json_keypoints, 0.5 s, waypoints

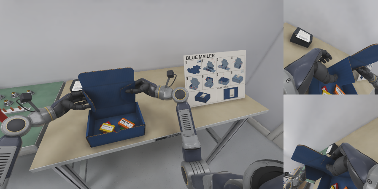R 564 -72 1042, 1 100 -10, 100 -1 1, 3, tips 14 28 124, 18 46 124, 5 47 125, -12 53 120, -28 52 110. L 564 108 1007, 0 -98 -21, -100 0 0, 57, tips 14 -12 124, 21 -84 125, 5 -84 125, -13 -84 122, -27 -86 109. Base. Camera 115 -22 1363, 76 -20 -62, -26 -97 0
{"right": {"points": [562.5, -191.5, 1053.8, 552.1, -71.9, 1042.0, 575.4, -72.1, 1042.3], "thumb": [14.1, 28.0, 123.5], "index": [18.1, 45.5, 123.6], "middle": [4.5, 47.1, 124.6], "ring": [-11.9, 52.8, 119.7], "little": [-27.7, 52.0, 109.6]}, "left": {"points": [563.6, 225.2, 1032.4, 525.4, 107.8, 1006.9, 602.6, 108.2, 1006.6], "thumb": [14.1, -11.9, 124.3], "index": [21.3, -84.1, 125.0], "middle": [4.5, -84.1, 124.9], "ring": [-12.6, -84.3, 121.7], "little": [-27.3, -86.0, 109.1]}, "base": [0.0, 0.0, 0.000]}

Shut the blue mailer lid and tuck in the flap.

{"right": {"points": [563.3, -188.9, 1047.4, 554.1, -69.5, 1034.6, 574.1, -69.7, 1034.7], "thumb": [13.1, 56.0, 112.6], "index": [19.4, 36.4, 119.2], "middle": [5.5, 31.2, 113.9], "ring": [-11.8, 53.3, 120.1], "little": [-28.2, 50.3, 109.0]}, "left": {"points": [562.8, 256.9, 1046.0, 522.6, 139.0, 1025.0, 601.7, 138.6, 1024.6], "thumb": [15.2, -10.6, 124.3], "index": [21.2, -84.3, 125.8], "middle": [4.6, -84.3, 124.9], "ring": [-12.6, -83.6, 121.7], "little": [-27.3, -85.8, 108.8]}, "base": [-0.1, 0.0, 0.000]}
